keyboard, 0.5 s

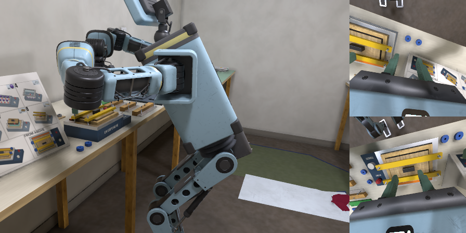R -312 298 1175, 1 100 1, -29 2 -96, 52. L -334 302 1012, -1 100 1, -24 0 -97, 46. Base. Camera 1250, 2 29 96, 100 -6 0

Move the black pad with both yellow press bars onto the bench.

R> a1 f11 s4 e1 z3 L> a1 r2 e4
